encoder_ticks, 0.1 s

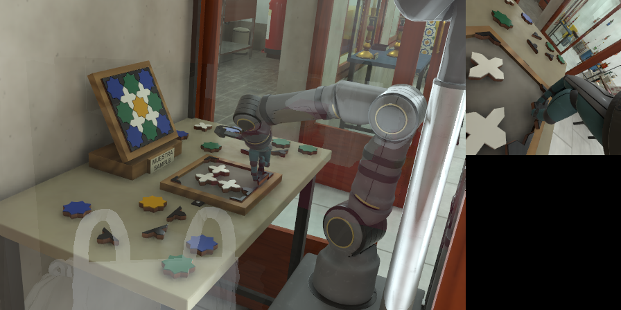R joints 20 -17 15 126 -34 72 99, 330 -115 38, 0 0 -100, -4 -100 0, 7, tips 13 24 104, 14 49 105, 6 37 53. Torso joints 338. Base. Camera -79 933 533, 39 -84 -37, -89 -45 8
2273,1853,2224,3485,1656,2869,3172,7,13,24,104,14,49,105,6,37,53,338,0,0,2048

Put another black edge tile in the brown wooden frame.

2274,1859,2227,3500,1652,2855,3187,0,14,35,101,15,39,101,6,37,53,338,0,0,2048
